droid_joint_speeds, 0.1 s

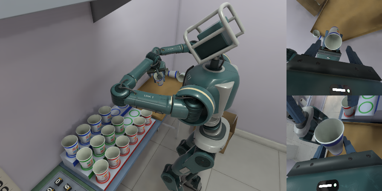R joints 88 53 -89 102 -47 83 -66, 371 -135 1052, -45 55 -70, 87 44 -22, 52. L joints 95 23 -79 115 -90 64 -141, 367 -87 1128, 12 -59 -80, 85 48 -22, 82. Torso joints 435. Base. Camera -64 815 1703, 41 -69 -60, -86 -51 -1

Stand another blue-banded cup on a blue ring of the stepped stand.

[0.00, 0.00, 0.00, 0.00, 0.00, 0.00, 0.00, 0.54, 0.00, 0.00, 0.00, 0.00, 0.00, 0.00, 0.00, 0.26, 0.000, 0.000, 0.000, 0.00]
